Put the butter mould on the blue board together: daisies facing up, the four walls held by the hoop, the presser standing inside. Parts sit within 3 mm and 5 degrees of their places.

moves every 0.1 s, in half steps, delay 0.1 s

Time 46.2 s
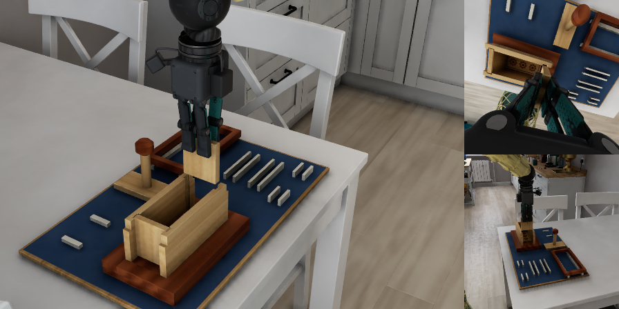C532 R492631471500600500553500585011e596526508

R500508500
R500510500
R500508500
R500508500
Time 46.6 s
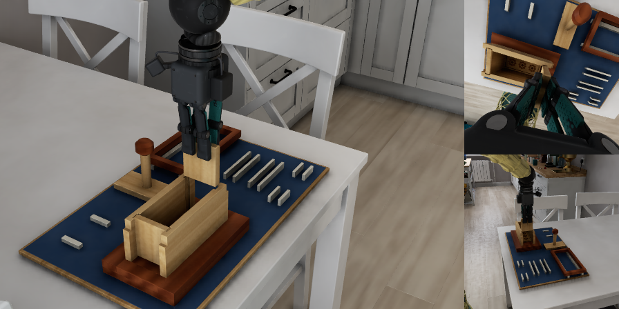C532 R492633471500600500553500585011e596526508

R500508500
R500512500
R499518498
R499526498
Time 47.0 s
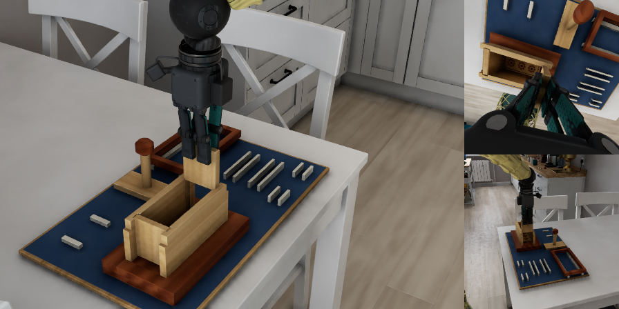C532 R492636471500600500553500585011e595527509

R500534500e485512506
R502540499e481516508
R500544500e480514506
R499544498e479512502
